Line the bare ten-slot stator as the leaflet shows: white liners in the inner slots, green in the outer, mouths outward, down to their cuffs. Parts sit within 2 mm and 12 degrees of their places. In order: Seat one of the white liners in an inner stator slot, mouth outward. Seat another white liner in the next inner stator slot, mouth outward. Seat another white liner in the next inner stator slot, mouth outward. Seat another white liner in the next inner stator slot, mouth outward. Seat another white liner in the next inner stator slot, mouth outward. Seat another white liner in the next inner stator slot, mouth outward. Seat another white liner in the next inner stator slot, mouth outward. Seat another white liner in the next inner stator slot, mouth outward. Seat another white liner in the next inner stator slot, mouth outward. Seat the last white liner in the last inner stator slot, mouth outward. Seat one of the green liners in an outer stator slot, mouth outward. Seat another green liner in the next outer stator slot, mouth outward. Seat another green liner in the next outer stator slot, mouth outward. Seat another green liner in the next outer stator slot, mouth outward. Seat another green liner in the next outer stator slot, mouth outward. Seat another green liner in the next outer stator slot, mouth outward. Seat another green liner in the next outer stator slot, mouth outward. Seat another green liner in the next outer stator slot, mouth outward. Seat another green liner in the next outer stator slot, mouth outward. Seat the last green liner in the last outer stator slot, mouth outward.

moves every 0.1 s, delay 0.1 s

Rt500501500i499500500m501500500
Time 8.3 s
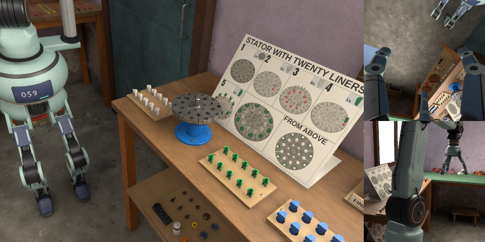C537 R386560408500600501586500551142t500418647i571541647m429541647e363491491

R504501501500501500500t500512500i490494500m510494500
R509503503500502500500
R518506506500509500500t500511499i491495499m509495499
R527508509500519500500t500507499i491495499m509495499
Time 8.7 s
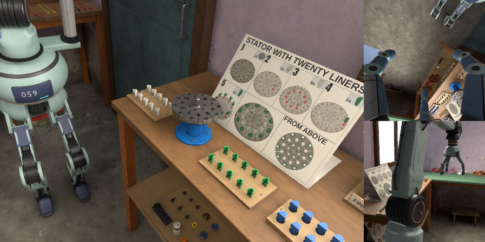C537 R389561409500600500588500548126t500429647i561535647m439535647e363491491

R531510510500524500500t500506500i490495500m510495500
R531510510500526499500t500505500i490494500m510494500
R528509509500522499500t500506500i489494500m511494500
R523507507500516500500t500507500i490494500m510494500
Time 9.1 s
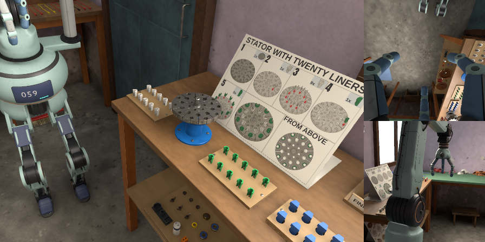C537 R402565413500600500599500515104t500437647i551529647m449529647e364491490

R517505505500510499500t500508500i490494500m510494500
R512504504500505499500t500508500i490494500m510494500
R506502502t500508500i490494500m510494500
Rt500509500i490494500m510494500
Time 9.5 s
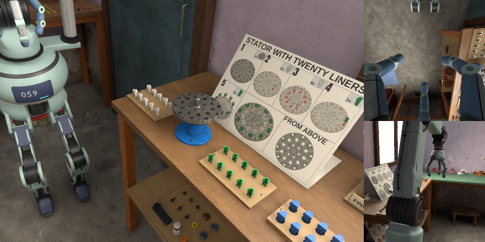C537 R408567416500600500600500501080t500446646i539523647m461523647e365491489

R500500500t500510500i490494500m510494500
Rt500512500i490494500m510494500
Rt500512500i489494500m511494500
Rt500512500i489494500m511494500
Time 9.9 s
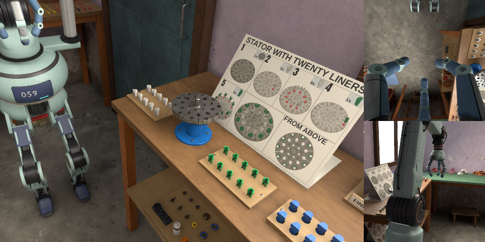C537 R409567416500600500600500501053t500459647i527516647m473516647e365491489

Rt500512500i490494500m510494500
Rt500512500i495497500m505497500
Rt500512500i496497500m504497500
Rt500505500i497498499m503498499 B501498503
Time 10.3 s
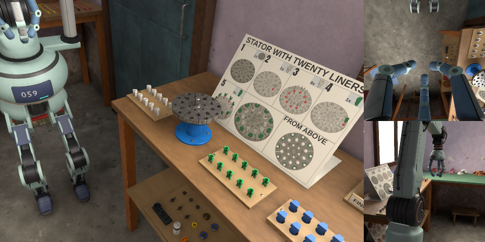C537 R409567416500600500600500501028t500474647i517510647m483510647e365491489

Rt500508496i486492493m514492493 B503496507
Rt500502499i497498499m503498499 B505493510
R500500499t500510496i489494494m511494494 B506491513
Rt500499502i506504503m494504503 B508489517
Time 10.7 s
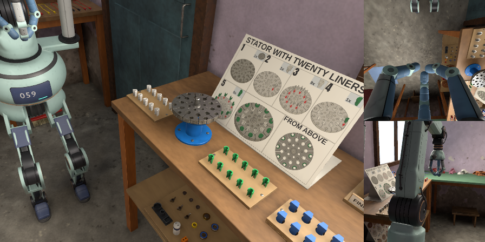C537 R409567415500600500600500504011t500481645i509505644m491505644e364491488

Rt500500502 B510487521
Rt500501500i499499500m501499500 B511485524
Rt500500501i504502502m496502502 B513483527
B514481530
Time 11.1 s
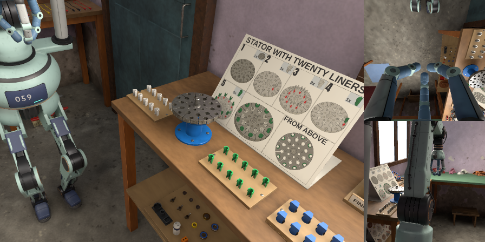C537 R412567411500600500599500510012t500484645i511506645m489506645e363491482

B516479534
B517477537
B519475539
B520474541
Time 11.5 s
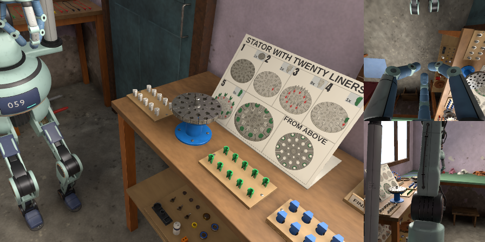C537 R417567406500600500598500521019t500482646i515509647m485509647e360491472

B522472545
B522471547
B523469549
B524468551
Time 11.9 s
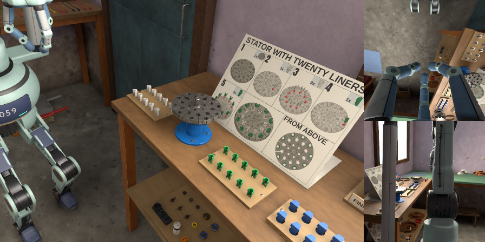C537 R425567401500600500594500534019t500482646i515509647m485509647e359491458

B526467552
B527466554
B527465556
B528464558
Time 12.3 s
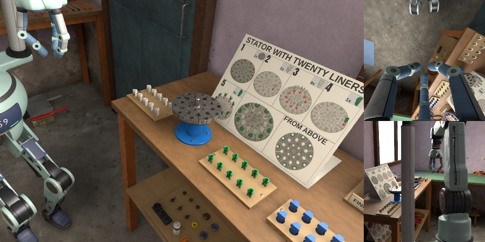C537 R434567396500600500587500549019t500482646i515509647m485509647e360491441

B528464559
B529463560
B529463560
B530462561
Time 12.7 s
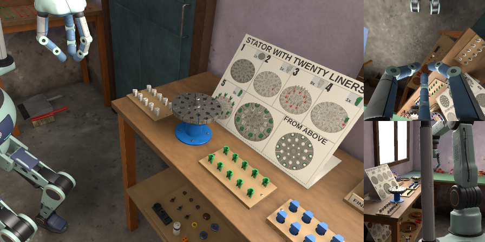C537 R445567392500600500577500564019t500482646i515509647m485509647e364491423

B531461562
B531461562
B530462562
B530463561
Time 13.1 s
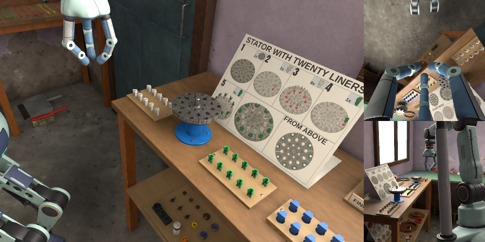C537 R458567389500600500563500578019t500482646i515509647m485509647e372491406

B530463561
B530462561
B529463560
B528464558
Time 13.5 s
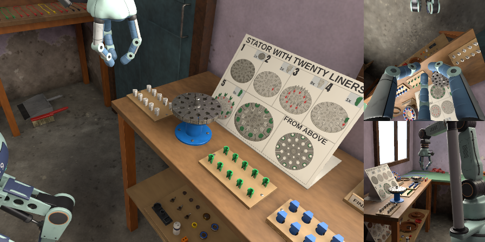C537 R470567390500600500548500588019t500482646i515509647m485509647e383491390

B527465557
B527465556
B526466555
B525467553
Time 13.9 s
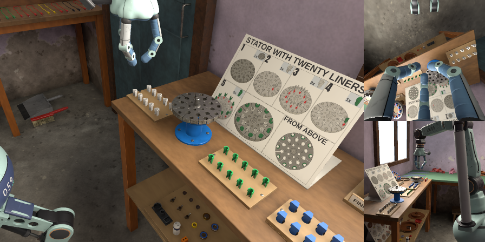C537 R481567393500600500532500595019t500482646i515509647m485509647e396491378

B525468551
B523470547
B522472545
B521473544
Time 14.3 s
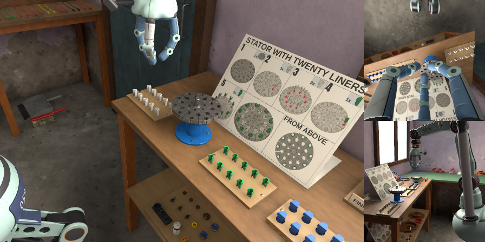C537 R490567397500600500517500599019t500482646i515509647m485509647e408491368

B519475540
B518476538
B516478535
B514480531
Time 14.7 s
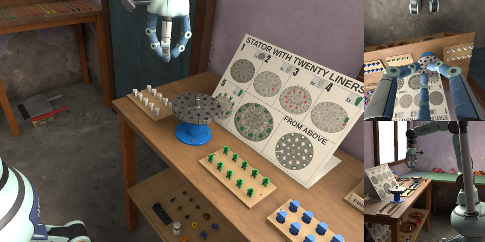C537 R497567401500600500505500600019t500482646i515509647m485509647e420491363

B513482528
B512484525
B511486522
B509488519
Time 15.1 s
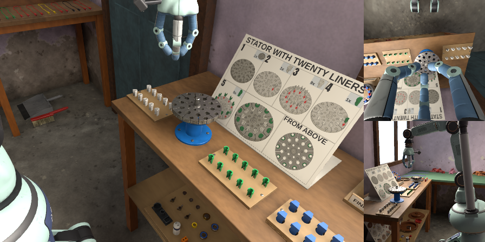C537 R502567404500600500496500600019t500482646i515509647m485509647e428491359

B507490515
B505493512
B503495508
B502497505
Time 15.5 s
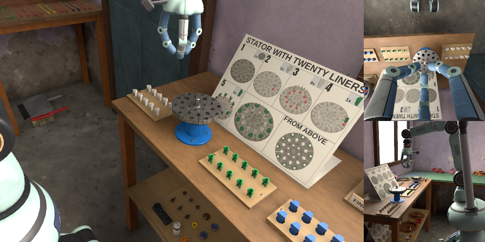C537 R504567406500600500492500600019t500482646i515509647m485509647e433491358

hold
hold
hold
R498506505
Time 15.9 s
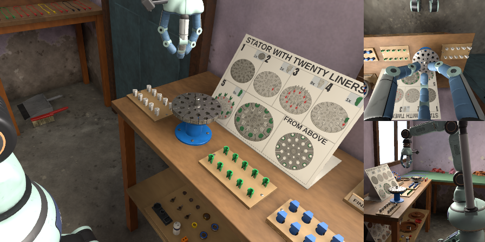C537 R504567407500600500491500600019t500482646i515509647m485509647e434491358

R496513511500501500500
R492523521500505500500
R489532529500510500500
R487538533500519500500
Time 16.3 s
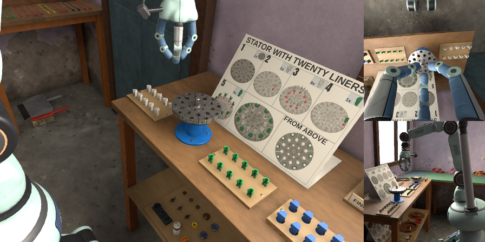C537 R501575413500600500497500600019t500482646i515509647m485509647e435492359

R486541535501528500500
R486541536501532500500
R486542535501534500500
R488545531501534500500
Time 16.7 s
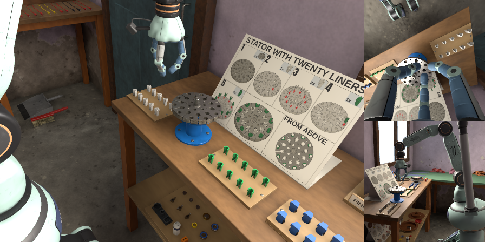C537 R495593428500600499537501593019t500482646i515509647m485509647e441495368

R490548525501533500500
R493547518501528500500
R495544513501521500500
R497537508501512500500
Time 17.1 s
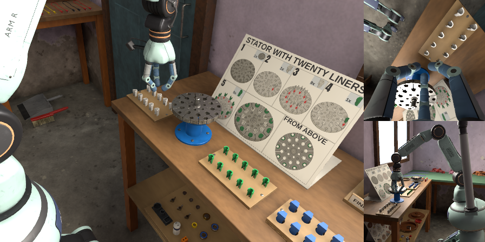C537 R490613438500600499574501567019t500482646i515509647m485509647e447502379

R498530504501506500500
R499521501
R500513500
R500506500
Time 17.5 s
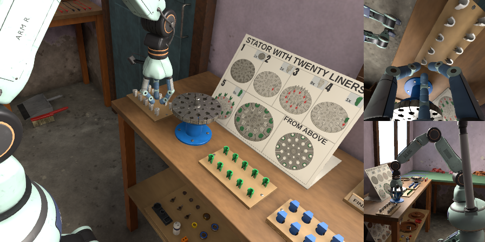C537 R490625440499600500580501561019t500482646i515509647m485509647e451506385

hold
hold
hold
hold
R501505500
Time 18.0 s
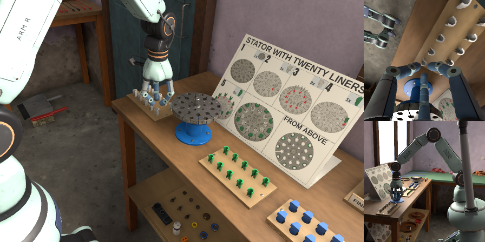C537 R490626440500600500579500561019t500482646i515509647m485509647e452507386

R502511501500501500500
R502515501
R502515501
R501512500
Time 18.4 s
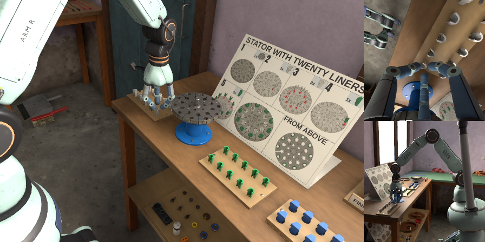C537 R490631440499600500580501560019t500482646i515509647m485509647e453509388

R501508500500501499500
R500504500
R499501500500500500500
hold
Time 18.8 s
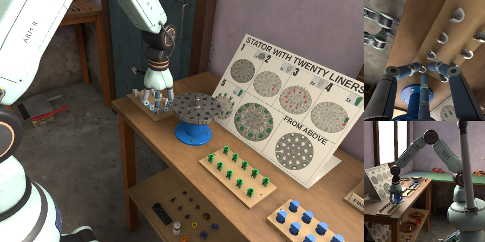C537 R491633440500600500580500560019t500482646i515509647m485509647e455511389

hold
Rt500505500i496498500m504498500
hold
Rt500505500i495497500m505497500
Rt500502499i497498498m503498498
Rt500503499i495497498m505497498
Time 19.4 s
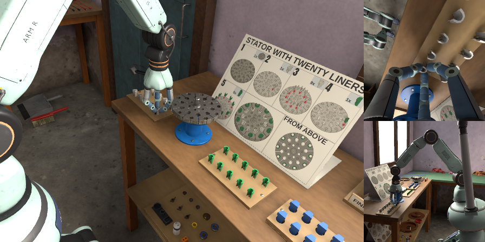C537 R490633440500600500580500560011t500487647i512507647m488507647e455510389

Rt500504499
hold
hold
Ri496498498m504498498
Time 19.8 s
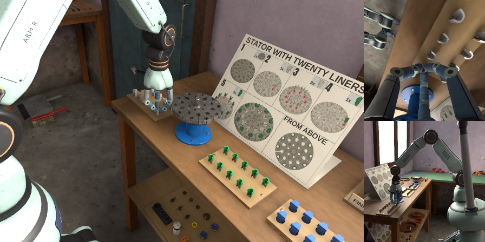C537 R490633440500600500580500560008t500488647i511506646m489506646e455510389

hold
R500499500
R500491500
R501480500500503500500
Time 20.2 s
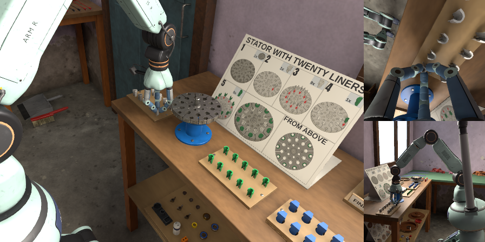C537 R490633440500600500580500560007t500489647i511506646m489506646e455510389

R502467499500515500500
R503459499500529500500
R505461498500542500500
R506468498500550500500
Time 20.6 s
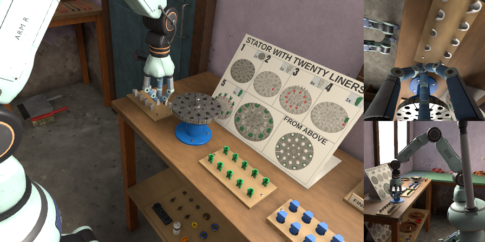C537 R491620440500600500592500539007t500489646i511506646m489505646e451505384

R509472497500554500500
R512477496500553501500
R518481494500554500500
R522486493500554500500
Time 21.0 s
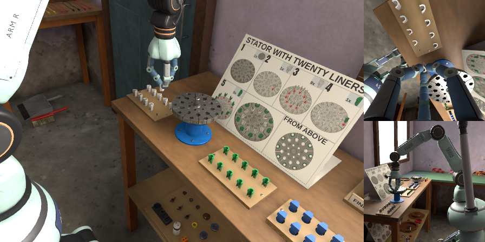C537 R495607439500600500593500462007t500490646i511505646m489505646e449502379

R524491491500554500500
R526496491500554500500
R526499491500553500500
R527500490500554500500
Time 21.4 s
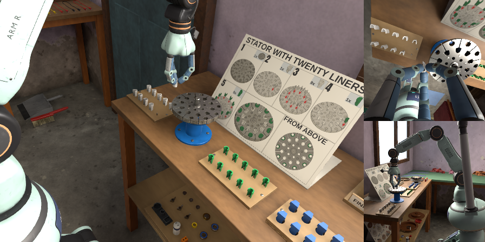C537 R506603435500600500536500407006t500490646i511505646m490505646e452503379

R529500490500552500500
R530500490500547499500
R529504490500535499500
R525507490500520500500
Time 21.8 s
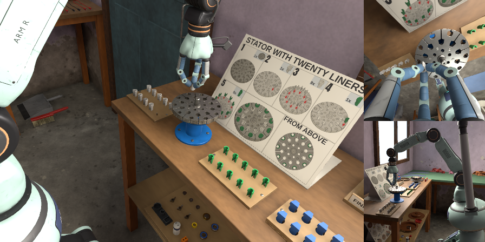C537 R518603432500600500460500409006t500490646i511505646m490505646e458507379

R516510494499509500500
R506511498
R501507500500500499500
hold
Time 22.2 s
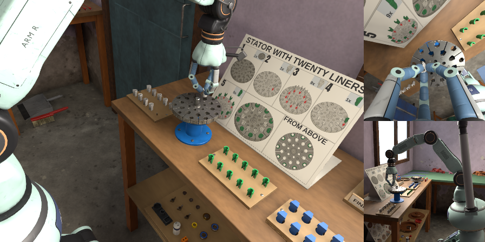C537 R526607429499600499443499418006t500490646i511505646m489505646e463511380

hold
hold
R500500500
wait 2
R501500500500499500500
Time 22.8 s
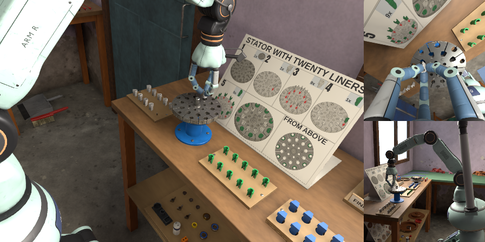C537 R526607429500600500443500418006t500490646i511505646m489505646e463511380

R502501500500497500500
R502503500
R501504500
R500503500
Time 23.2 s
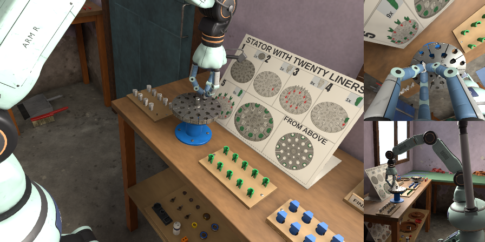C537 R527608429500600500445500416006t500490646i511505646m489505646e463511381

R500502500
R500503500
R500503500
R500502500
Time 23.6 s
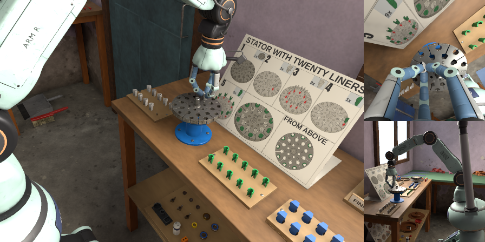C537 R527610429500600500445500416006t500490646i511505646m489505646e464511381

hold
hold
hold
R500505500t500500499i497499498m503499498
R500509500t500497499i500501499m500501499
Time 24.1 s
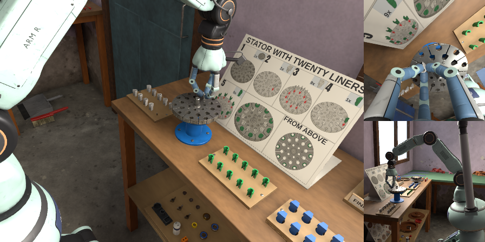C537 R527610429500600500445500416006t500490646i511505646m489505646e464512381

Rt500494500i504503500m497503500
R501502501t500493501i505503501m496504501
R501500502t500494502i504503501m496503501
R502500502t500494502
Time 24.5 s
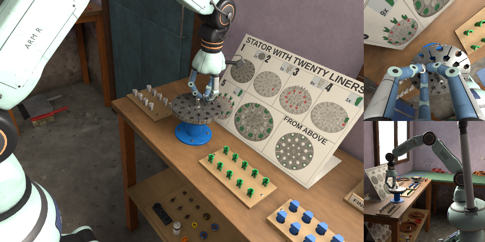C537 R527612429500600500445500416013t500486645i513507646m487507646e465512382

R501500501t500498500
Rt500501500
Rt500501500
Rt500501500
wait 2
R498492501
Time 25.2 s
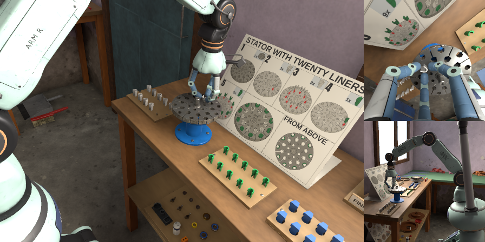C537 R527612430500600500445500416019t500482647i515509647m485509647e465513382

R493483503500497500500
R481481509500484500500
R469484514500469500500
R467491516500457500500
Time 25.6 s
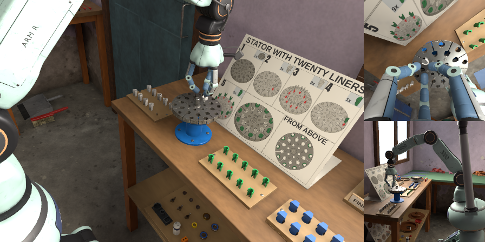C537 R523607431500600500454500411019t500482647i515509647m485509647e461510381

R471497514500450500500
R473500513500446501500
R474500512499447501500
R475502512500447500500
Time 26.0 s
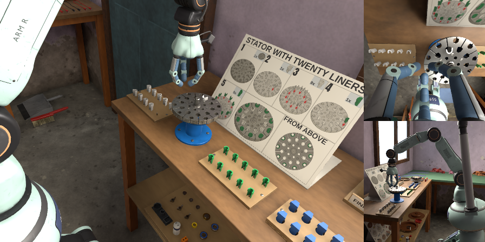C537 R509604437500600500525500403019t500482647i515509647m485509647e454506381

R475505511500446500500
R476509511500446501500
R478513510500446501500
R480518509500446500500
